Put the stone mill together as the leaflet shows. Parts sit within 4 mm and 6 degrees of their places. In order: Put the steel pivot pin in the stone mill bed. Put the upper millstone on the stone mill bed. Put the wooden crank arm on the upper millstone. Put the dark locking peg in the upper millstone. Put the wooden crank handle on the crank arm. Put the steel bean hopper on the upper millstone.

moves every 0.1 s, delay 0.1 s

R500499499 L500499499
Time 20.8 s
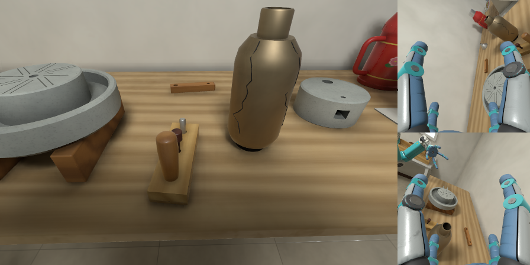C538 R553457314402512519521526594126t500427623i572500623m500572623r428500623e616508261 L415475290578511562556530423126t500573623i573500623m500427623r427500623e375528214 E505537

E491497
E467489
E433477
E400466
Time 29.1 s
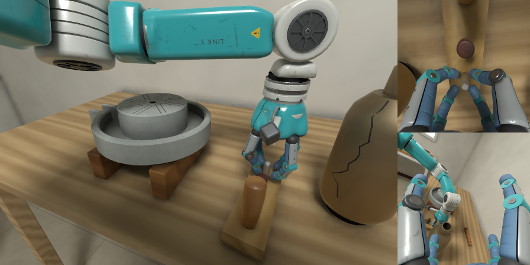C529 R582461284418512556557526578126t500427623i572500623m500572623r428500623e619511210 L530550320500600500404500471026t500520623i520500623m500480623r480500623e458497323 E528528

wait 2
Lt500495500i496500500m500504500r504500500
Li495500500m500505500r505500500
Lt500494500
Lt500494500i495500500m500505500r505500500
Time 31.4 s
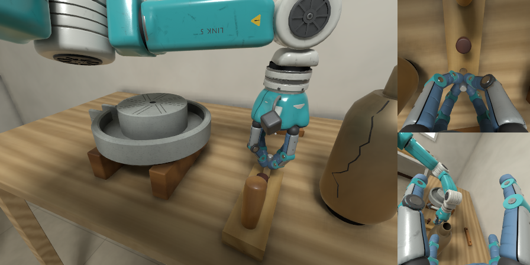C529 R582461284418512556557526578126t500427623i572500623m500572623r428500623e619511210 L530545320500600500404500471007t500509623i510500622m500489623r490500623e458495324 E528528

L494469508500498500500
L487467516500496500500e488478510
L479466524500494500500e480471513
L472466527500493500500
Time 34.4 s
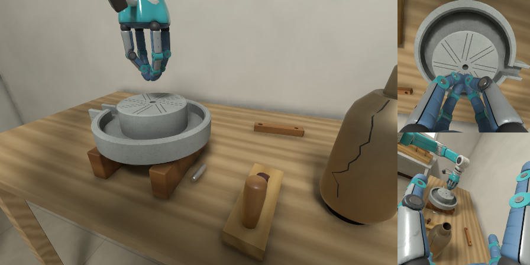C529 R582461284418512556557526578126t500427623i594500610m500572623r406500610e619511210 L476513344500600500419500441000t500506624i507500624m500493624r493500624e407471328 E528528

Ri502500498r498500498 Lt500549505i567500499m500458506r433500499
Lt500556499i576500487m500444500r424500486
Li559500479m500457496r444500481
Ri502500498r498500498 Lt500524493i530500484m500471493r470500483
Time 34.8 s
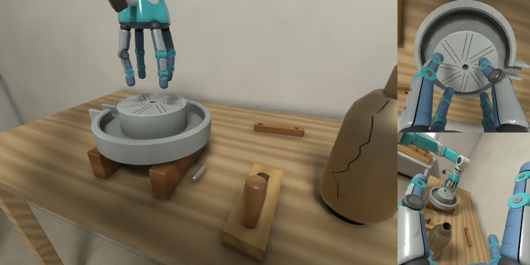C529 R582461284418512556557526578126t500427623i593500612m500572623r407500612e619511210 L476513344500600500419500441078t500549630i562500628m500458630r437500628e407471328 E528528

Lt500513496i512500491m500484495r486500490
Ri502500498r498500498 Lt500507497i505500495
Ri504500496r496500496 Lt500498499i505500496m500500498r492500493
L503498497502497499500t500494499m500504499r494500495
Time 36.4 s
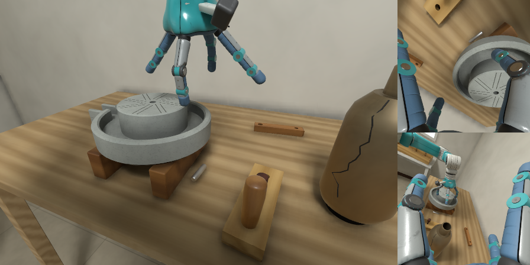C529 R582461284418512556557526578126t500427623i592500612m500572623r408500612e619511210 L501514331510596525465527410103t500559623i596500609m500443623r404500609e425474332 E528528

L522506486505484492500t500497500m500505500
L520507488505484492500t500497500m500505500
L518509489505485491500t500497500m500505500
L516510489505485490500t500496500m500505500
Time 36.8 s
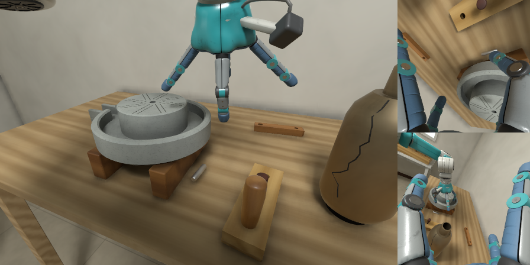C529 R582461284418512556557526578126t500427623i592500612m500572623r408500612e619511210 L510517326514592536491537408094t500556623i596500609m500449623r404500609e436479332 E528528

L514511490505485490500t500496500m500505500
L511512492505485490500t500496500m500505500e514510497
L508513493504486490500t500496500m500505500e510504498
L505513495504487490500m500505498e507505498
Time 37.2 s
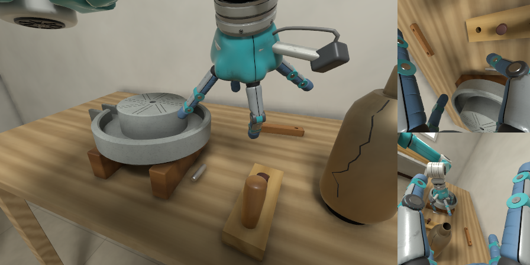C529 R582461284418512556557526578126t500427623i592500612m500572623r408500612e619511210 L517523323518587546518543411084t500551623i596500609m500454623r404500609e443484330 E528528

L503513497503488490500t500497500m500505497e504506498
L501512498502491492500t500497500m500505495e501504499
L499508499502493494500t500496500m500505495e500501500
L498504499t500495500m500504495
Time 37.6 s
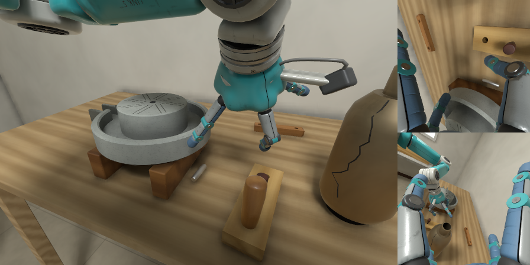C529 R582461284418512556557526578126t500427623i592500612m500572623r408500612e619511210 L519529322521582553538543418073t500547623i596500609m500461620r404500609e445486330 E528528

L499500500501499499500t500495499m500504495
L499499500t500495497m500504495
Lt500495495m500505495
Lt500496495m500505497
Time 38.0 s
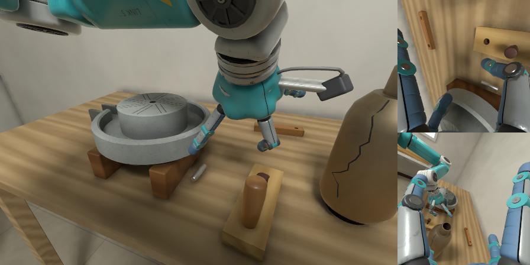C529 R582461284418512556557526578126t500427623i592500612m500572623r408500612e619511210 L519530322522580555542543420062t500541622i596500609m500467614r404500609e445486330 E528528

Lt500495495m500505499
Lt500495495m500505500
L499499500t500495495m500505500
Lt500496496m500505500
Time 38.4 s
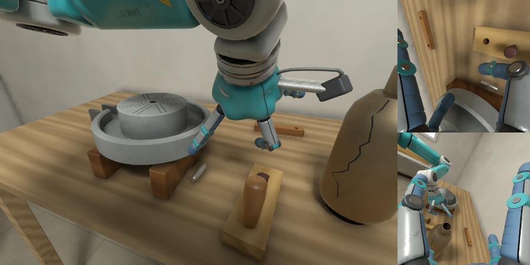C529 R582461284418512556557526578126t500427623i592500612m500572623r408500612e619511210 L518530322522580555542543420049t500535616i596500609m500472611r404500609e445486330 E528528

Lt500496497m500505500
Lt500496498m500505500
Lt500496499m500505500
Lm500505500
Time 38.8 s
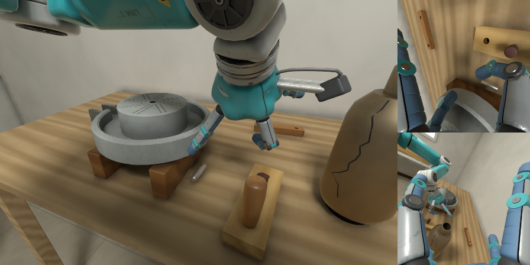C529 R582461284418512556557526578126t500427623i592500612m500572623r408500612e619511210 L518530322522580555542543420039t500530611i596500609m500478611r404500609e445486330 E528528

Lt500498500m500505500
Lt500494500m500505500
Lm500505500
Lt500495500m500505500
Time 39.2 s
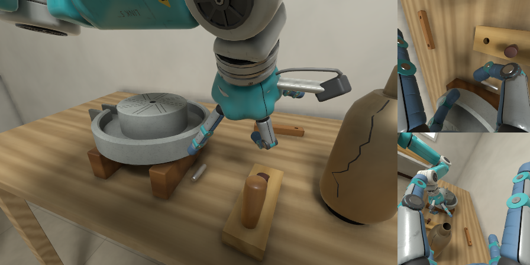C529 R582461284418512556557526578126t500427623i592500612m500572623r408500612e619511210 L518530322522580555542543420030t500526611i596500609m500483611r404500609e445486330 E528528

Lt500495500m500506500
Lt500495500m500506500
Lt500495500m500506499
Lt500495500m500506499
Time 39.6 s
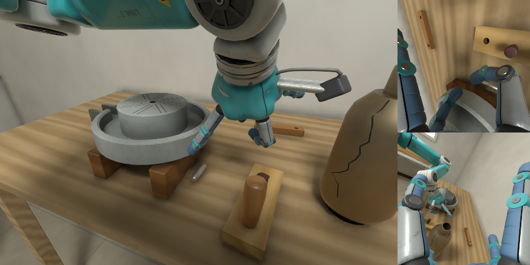C529 R582461284418512556557526578126t500427623i592500612m500572623r408500612e619511210 L518530322522580555542543420017t500519611i596500609m500489612r404500609e445486330 E528528

Lt500495500m500506500
Lt500495500m500505500
Lt500495500
L500502500t500495500
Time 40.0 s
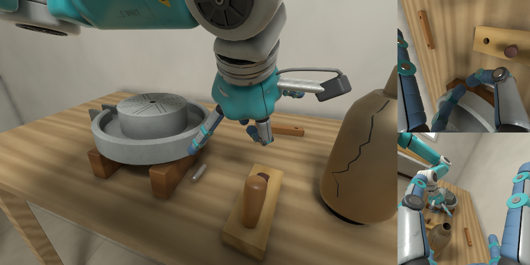C529 R582461284418512556557526578126t500427623i592500612m500572623r408500612e619511210 L518530322522580555542543420004t500513611i596500609m500496612r404500609e445486330 E528528

L499510502499499500500t500495500
L498517505498498499500t500495500
L497519508498499499500t500495500
L495519509498499500500t500499499m500502499
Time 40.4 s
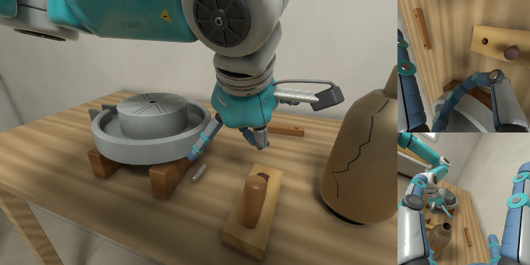C529 R582461284418512556557526578126t500427623i592500612m500572623r408500612e619511210 L518534323521581554544542420000t500508612i596500609m500497612r404500609e444488329 E528528

L495519509498499500500t500498498i498500501m500505497r501500501
L495519508500499499500t500498497i497500503r503500503
L495519506502499498500t500497498i496500503r504500503
L496518503504499497500i495500504r504500503
